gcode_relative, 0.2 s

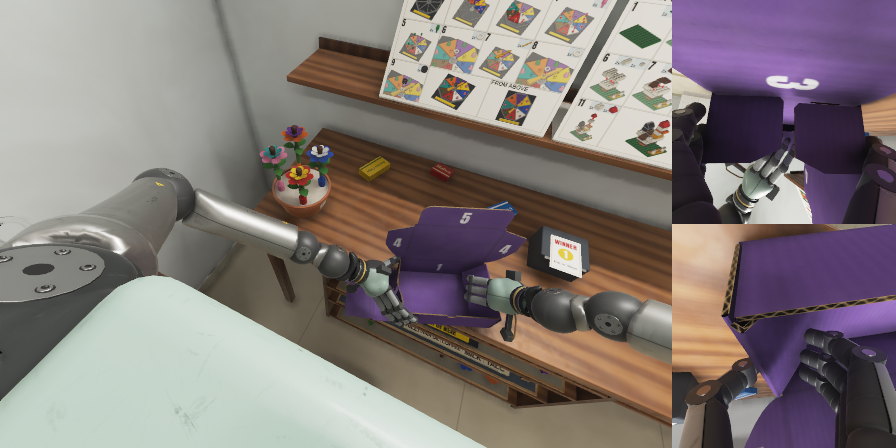R 546 -186 812, 45 28 -84, -39 92 10, 35, tips 0 -28 144, 23 29 146, 0 25 146, -23 23 146. L 458 -6 801, 31 -76 -58, 92 38 -1, 126, tips 0 89 136, 23 -84 140, 0 -83 141, -23 -84 139. Base. Camera 120 31 1500, 52 26 -81, 44 -90 0

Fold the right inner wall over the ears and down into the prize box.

T1 G91 G1 X0.4 Y0.1 Z-4.5 A-2.2 B-4.9 C-0.4 S17.3
T1 M100 (thumb) 0.0 2.7 -0.2
T1 M100 (index) 0.0 -2.4 0.0
T1 M100 (middle) 0.0 -2.3 0.0
T1 M100 (ring) 0.0 -1.5 0.0
